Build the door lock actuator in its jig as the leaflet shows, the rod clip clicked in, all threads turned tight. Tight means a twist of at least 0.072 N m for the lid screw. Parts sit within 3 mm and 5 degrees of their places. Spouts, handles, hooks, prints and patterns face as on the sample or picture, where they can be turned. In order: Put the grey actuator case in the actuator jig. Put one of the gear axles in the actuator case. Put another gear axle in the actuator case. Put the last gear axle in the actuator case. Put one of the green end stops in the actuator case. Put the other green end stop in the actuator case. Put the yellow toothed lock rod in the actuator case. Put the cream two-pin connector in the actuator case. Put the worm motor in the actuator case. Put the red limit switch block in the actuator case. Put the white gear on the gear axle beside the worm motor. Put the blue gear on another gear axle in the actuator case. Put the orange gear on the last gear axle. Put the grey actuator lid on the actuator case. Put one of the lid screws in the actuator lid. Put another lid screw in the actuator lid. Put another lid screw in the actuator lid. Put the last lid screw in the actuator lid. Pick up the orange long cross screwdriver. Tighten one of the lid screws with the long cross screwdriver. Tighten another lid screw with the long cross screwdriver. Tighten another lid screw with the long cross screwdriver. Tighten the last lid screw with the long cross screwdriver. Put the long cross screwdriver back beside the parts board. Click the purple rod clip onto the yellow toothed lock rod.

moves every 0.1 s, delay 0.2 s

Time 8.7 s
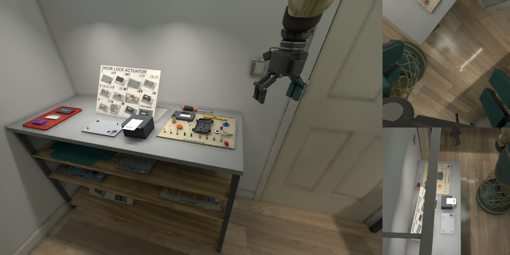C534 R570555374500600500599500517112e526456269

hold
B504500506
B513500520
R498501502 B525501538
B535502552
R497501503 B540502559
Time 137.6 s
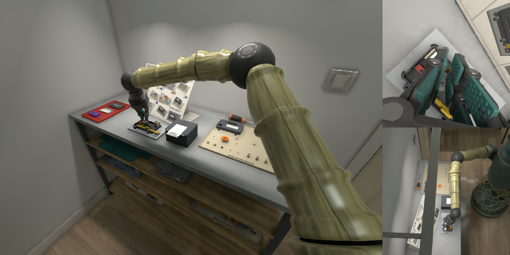C534 R437607438499593537600501501010e539525359

R500508499503500500500e501501501
Re501502501
R500502499501500500500
hold
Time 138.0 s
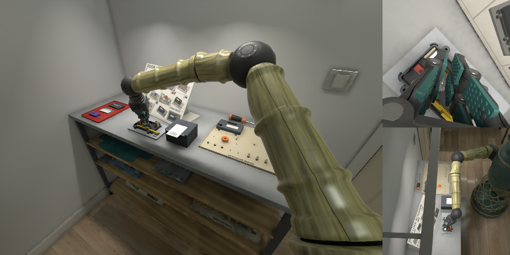C534 R437610438499591541600501501010e540525359

hold
R500501500500500500510
R500501500500500500505
hold
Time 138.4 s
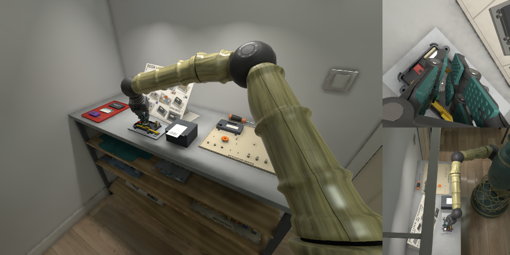C534 R437610438499591542600501501010e540524358

hold
hold
hold
hold
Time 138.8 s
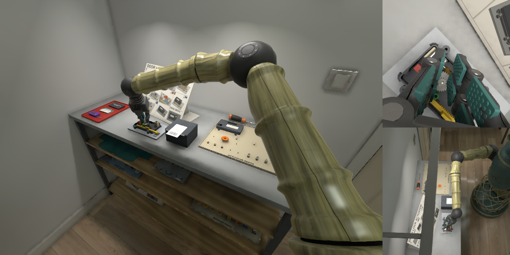C534 R437610437499591542600501501015e540524358

R499497500
R499491500
R500482500
R502474499e505491496
R512464496e516485494
R526460493499498499500e528479492
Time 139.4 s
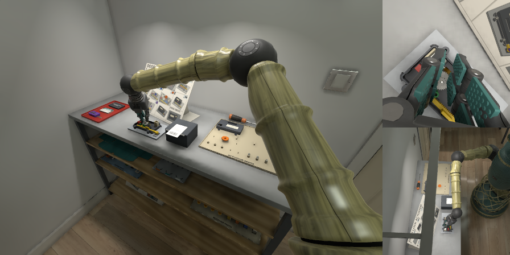C534 R437606437499591542600501501015e540522357

R544470488497491496500e547482492
R559488483495483493500e562491494
R566500482493477492500e570499495
R568501481491473492500e571504493
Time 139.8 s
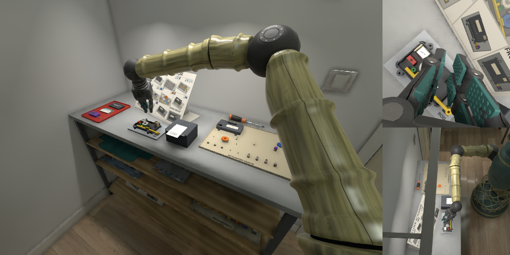C534 R448592435499591541600498507015e552515355

R567500481490470492500e569510492
R567501481490467491508e568515490
R567502481490464492500e566518488
R567502481490461493500e563521486
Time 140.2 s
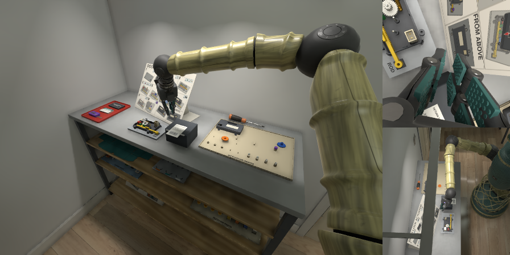C534 R476591426495595530589490544015e583516351

R567501480490460495500e562524483
R567501480490459497500e558527482
R567501481490458498500e554527480
R567501481491458500500e550527478
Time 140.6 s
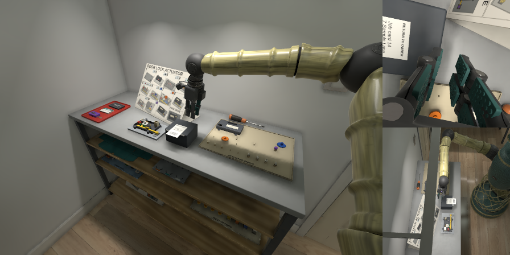C534 R501592419493598516557491582023e610525345

R567501480492458502500e548528476
R567501480492459504500e544527475
R567500481492460505500e540526474
R567501481493462506500e536525474
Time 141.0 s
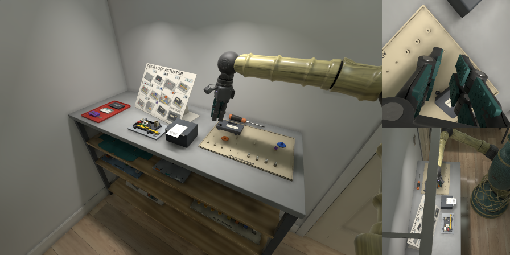C534 R534592410488599496491503600023e633537335

R566501481494465507500e534525473
R566500481494468508500e531522472
R567500481494471508500e529521471
R566501481495474508500e527520470
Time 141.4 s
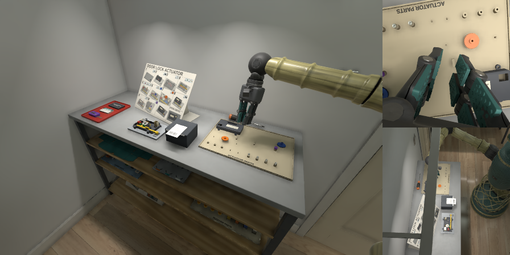C534 R562592401485597480439507579023e650548322

R566504481497480506500e526522469
R562510482498486504500
R544524488498493502500
R524534493
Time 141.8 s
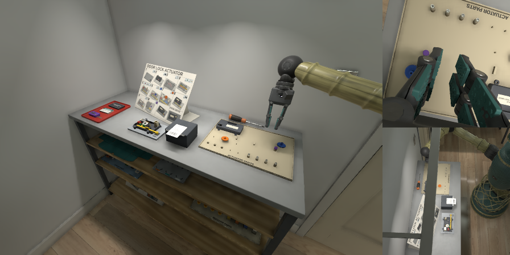C534 R591592393483593469414501551023e662557309

R508531497499499499500
R501519499
R499508499
hold
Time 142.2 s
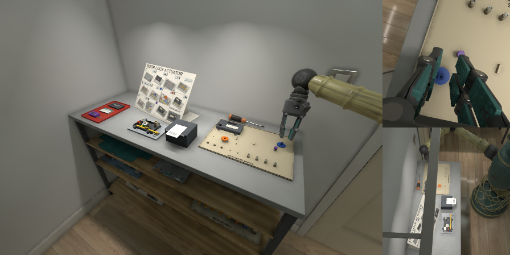C534 R604604389483593466411500545023e667563301

hold
hold
R500508501
R499515501
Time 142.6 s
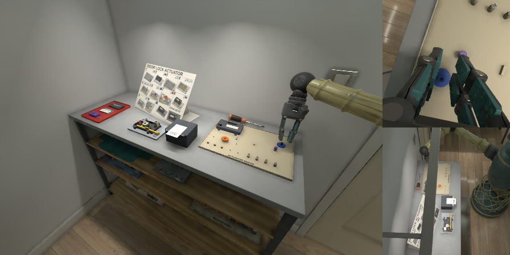C534 R604606389483593466411500545023e668564302

R498516500
R499512499
R500506499
R500502500500500500477
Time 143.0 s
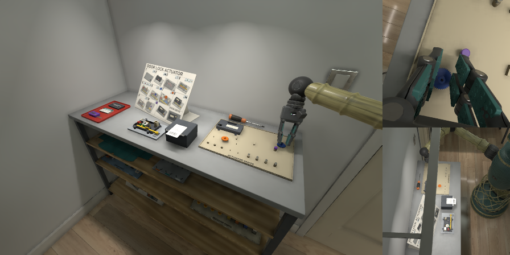C534 R604611390483593466411500545023e667565302

hold
hold
R499499499
hold
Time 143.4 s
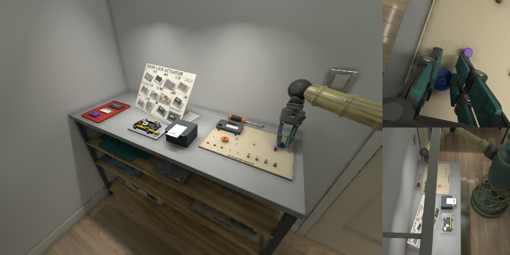C534 R604613390483593466411500545023e668565302

hold
hold
hold
R499499500
